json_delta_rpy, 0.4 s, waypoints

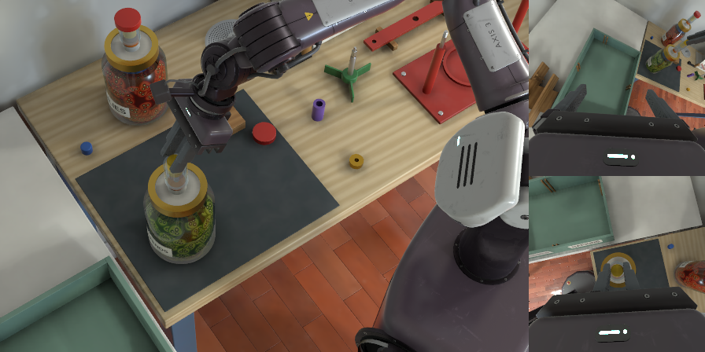R 530 17 270, 22 42 -88, 89 -46 0, 23. L 262 419 353, 63 -27 -73, -13 -96 25, 110. Base. Camera 42 554 1433, 26 -44 -86, -82 -57 4

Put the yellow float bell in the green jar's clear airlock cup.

{"right": {"position": {"x": 0.0, "y": 0.4, "z": -1.5}, "grip": 0.33}, "left": {"position": {"x": -0.3, "y": -0.3, "z": 0.2}, "rotation": {"roll": 0.1, "pitch": -0.1, "yaw": 0.0}}, "base": {"forward": -0.1, "left": -0.1, "turn_left": 0.0}}
